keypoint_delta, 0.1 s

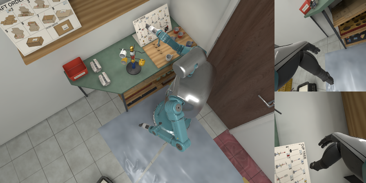R 80 1414 1149, -5 67 74, -83 -44 34, 69, tips 15 5 124, 23 89 125, 7 89 126. L 26 1852 339, 0 100 0, 89 0 -46, 96, tips 15 12 123, 21 -106 124, 4 -106 125. Base. Camera 2586, -3 93 36, 100 3 0

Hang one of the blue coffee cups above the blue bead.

R534531531504518472492527480t500500500i500500500m500500500 L500500500i500500500m500500500 B500500500
